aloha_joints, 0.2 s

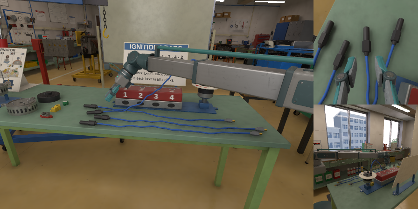R joints 37 90 238 210 34 -69 115, 913 -496 90, 59 20 -78, 36 -93 3, 31. Torso joints 581. Base. Camera 612 287 389, 7 -92 -38, -100 -9 3
[0.641, 1.566, 0.238, 0.210, 0.588, -1.206, 2.010, 0.32, 0.581, 0.000, 0.000, 0.000]

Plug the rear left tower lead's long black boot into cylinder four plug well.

[0.628, 1.537, 0.243, 0.215, 0.611, -1.168, 2.038, 0.32, 0.582, 0.000, 0.000, 0.000]
